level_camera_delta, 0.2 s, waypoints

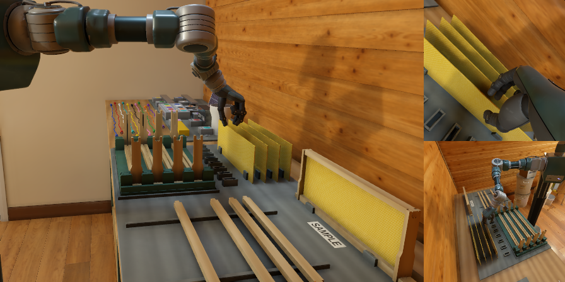R 74 288 1367, 4 100 1, 89 -3 45, 26, tips 15 27 124, 23 67 125, 6 67 125, -10 40 66, -21 39 60. Base. Camera 1323, 1 25 97, 100 -3 0

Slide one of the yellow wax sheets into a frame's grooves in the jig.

R510504518500516502501t500500500i500500500m500500500r500500500l500500500 B500500500
